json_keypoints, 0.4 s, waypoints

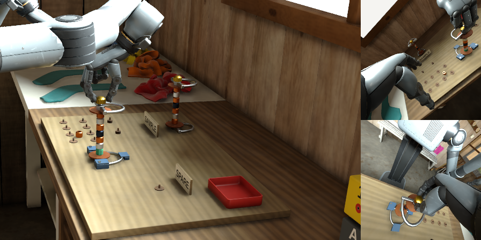R 521 51 195, 0 0 -100, -95 30 0, 21, tips 17 28 123, 25 67 125, 6 66 125, -14 43 56. L 441 301 240, -1 0 -100, -99 16 1, 96, tips 17 13 122, 29 -106 123, 6 -107 125, -18 -107 121. Base. Camera 116 -1359 630, 39 87 -32, 92 -39 7
{"right": {"points": [520.8, 51.1, 314.8, 540.6, 44.5, 194.8, 501.1, 56.9, 194.8], "thumb": [16.9, 28.3, 123.4], "index": [25.3, 66.7, 124.7], "middle": [5.6, 65.8, 124.5], "ring": [-13.5, 42.7, 56.5]}, "left": {"points": [442.4, 300.8, 360.1, 384.0, 310.2, 240.7, 498.5, 291.5, 239.6], "thumb": [16.9, 12.7, 121.9], "index": [29.1, -106.0, 123.5], "middle": [5.6, -106.9, 124.6], "ring": [-18.0, -107.0, 121.0]}, "base": [0.0, 0.0, 0.000]}

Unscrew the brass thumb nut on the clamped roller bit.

{"right": {"points": [519.1, 50.7, 316.9, 530.2, 30.1, 197.0, 508.3, 69.9, 196.8], "thumb": [16.9, 26.8, 123.5], "index": [25.3, 68.1, 124.7], "middle": [5.6, 67.9, 124.6], "ring": [-13.5, 42.2, 57.4]}, "left": {"points": [442.4, 300.7, 360.2, 384.0, 310.1, 240.8, 498.5, 291.4, 239.7]}}
